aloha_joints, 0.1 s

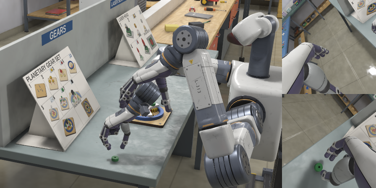R joints 98 -7 -92 88 -119 79 -100, 487 207 61, 0 0 -100, 94 34 0, 31, tips 15 24 124, 23 69 125, 6 69 125, -10 40 66, -21 39 59. L joints 153 87 -88 108 100 -116 23, 322 457 339, 0 0 -100, -100 0 0, 96, tips 15 12 123, 21 -106 124, 4 -106 125, -13 -107 122, -28 -104 102. Torso joints 574. Camera 42 1581 828, 24 -90 -37, -96 -27 5
[2.667, 1.526, -1.540, 1.877, 1.747, -2.021, 0.393, 1.00, 0.015, 0.012, 0.123, 0.021, -0.106, 0.124, 0.004, -0.106, 0.125, -0.013, -0.107, 0.122, -0.028, -0.104, 0.102, 1.706, -0.124, -1.609, 1.541, -2.071, 1.374, -1.751, 0.32, 0.015, 0.024, 0.124, 0.023, 0.069, 0.125, 0.006, 0.069, 0.125, -0.010, 0.040, 0.066, -0.021, 0.039, 0.059, 0.574]

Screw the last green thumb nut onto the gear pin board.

[2.667, 1.526, -1.540, 1.877, 1.747, -2.021, 0.393, 1.00, 0.015, 0.012, 0.123, 0.021, -0.106, 0.124, 0.004, -0.106, 0.125, -0.013, -0.107, 0.122, -0.028, -0.104, 0.102, 1.699, -0.123, -1.617, 1.543, -2.078, 1.369, -1.745, 0.32, 0.014, 0.024, 0.124, 0.023, 0.069, 0.125, 0.006, 0.070, 0.125, -0.010, 0.040, 0.065, -0.021, 0.040, 0.059, 0.574]
